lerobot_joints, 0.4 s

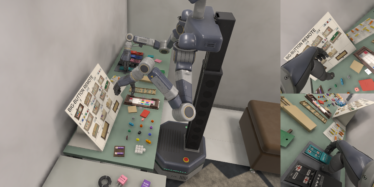R joints 42 44 -52 73 70 -92 -77, 511 -200 28, 2 1 -100, 1 100 1, 45, tips 15 16 124, 24 77 126, 7 76 125, -10 40 65, -22 39 60. L joints 94 51 -61 126 63 -94 5, 389 328 204, 1 0 -100, -99 10 -1, 60, tips 15 -9 124, 21 -84 126, 4 -84 125, -12 -85 122, -28 -87 109. Torso joints 577. Base. Camera 164 1177 915, 13 -76 -63, -98 -19 3
{"right_j1.pos": 42.2, "right_j2.pos": 43.6, "right_j3.pos": -52.5, "right_j4.pos": 73.0, "right_j5.pos": 69.9, "right_j6.pos": -91.8, "right_j7.pos": -77.5, "right_grip.pos": 47, "right_thumb_x.pos": 15.4, "right_thumb_y.pos": 16.3, "right_thumb_z.pos": 124.4, "right_index_x.pos": 24.2, "right_index_y.pos": 76.8, "right_index_z.pos": 125.5, "right_middle_x.pos": 6.7, "right_middle_y.pos": 76.3, "right_middle_z.pos": 125.0, "right_ring_x.pos": -9.8, "right_ring_y.pos": 40.5, "right_ring_z.pos": 65.0, "right_little_x.pos": -21.5, "right_little_y.pos": 39.0, "right_little_z.pos": 59.6, "left_j1.pos": 93.6, "left_j2.pos": 50.6, "left_j3.pos": -61.0, "left_j4.pos": 125.7, "left_j5.pos": 62.7, "left_j6.pos": -94.1, "left_j7.pos": 4.9, "left_grip.pos": 63, "left_thumb_x.pos": 15.2, "left_thumb_y.pos": -9.1, "left_thumb_z.pos": 124.4, "left_index_x.pos": 20.9, "left_index_y.pos": -84.2, "left_index_z.pos": 125.6, "left_middle_x.pos": 4.1, "left_middle_y.pos": -84.2, "left_middle_z.pos": 125.4, "left_ring_x.pos": -12.4, "left_ring_y.pos": -85.1, "left_ring_z.pos": 121.6, "left_little_x.pos": -28.0, "left_little_y.pos": -86.6, "left_little_z.pos": 109.4, "t1.pos": 576.8, "forward.pos": 0.0, "left.pos": 0.0, "turn_left.pos": 0.0}

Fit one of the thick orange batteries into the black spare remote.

{"right_j1.pos": 41.7, "right_j2.pos": 46.0, "right_j3.pos": -51.0, "right_j4.pos": 75.1, "right_j5.pos": 71.4, "right_j6.pos": -94.8, "right_j7.pos": -74.1, "right_grip.pos": 48, "right_thumb_x.pos": 15.5, "right_thumb_y.pos": 16.4, "right_thumb_z.pos": 124.4, "right_index_x.pos": 24.2, "right_index_y.pos": 76.8, "right_index_z.pos": 125.5, "right_middle_x.pos": 6.7, "right_middle_y.pos": 76.4, "right_middle_z.pos": 124.9, "right_ring_x.pos": -9.9, "right_ring_y.pos": 40.9, "right_ring_z.pos": 65.9, "right_little_x.pos": -21.3, "right_little_y.pos": 39.1, "right_little_z.pos": 59.9, "left_j1.pos": 93.6, "left_j2.pos": 50.5, "left_j3.pos": -61.0, "left_j4.pos": 125.7, "left_j5.pos": 62.7, "left_j6.pos": -94.1, "left_j7.pos": 4.8, "left_grip.pos": 63, "left_thumb_x.pos": 15.3, "left_thumb_y.pos": -8.9, "left_thumb_z.pos": 124.4, "left_index_x.pos": 20.9, "left_index_y.pos": -84.2, "left_index_z.pos": 125.6, "left_middle_x.pos": 4.1, "left_middle_y.pos": -84.1, "left_middle_z.pos": 125.3, "left_ring_x.pos": -12.4, "left_ring_y.pos": -85.3, "left_ring_z.pos": 121.6, "left_little_x.pos": -28.0, "left_little_y.pos": -86.6, "left_little_z.pos": 109.4, "t1.pos": 576.8, "forward.pos": -0.1, "left.pos": 0.0, "turn_left.pos": 0.0}
